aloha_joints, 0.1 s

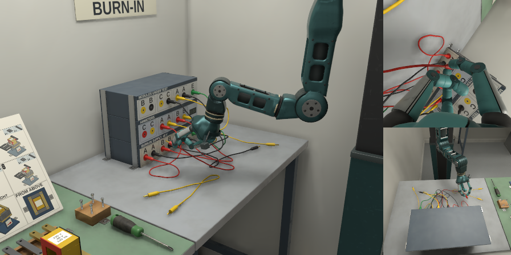R joints -24 -5 110 3 -93 14, 453 158 964, 75 22 -62, 63 6 78, 19, tips 0 30 106, 11 6 150, -10 6 150. Torso joints 836. Base. Camera -256 1079 1441, 55 -77 -34, -82 -58 -1
[-0.426, -0.083, 1.921, 0.049, -1.625, 0.237, 0.13, 0.000, 0.030, 0.106, 0.011, 0.006, 0.150, -0.010, 0.006, 0.150, 0.836, 0.000, 0.000, 0.000]

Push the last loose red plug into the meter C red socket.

[-0.365, 0.069, 1.810, 0.097, -1.740, 0.310, 0.13, 0.000, 0.030, 0.106, -0.010, -0.006, 0.134, 0.011, -0.006, 0.134, 0.836, 0.000, 0.000, 0.000]
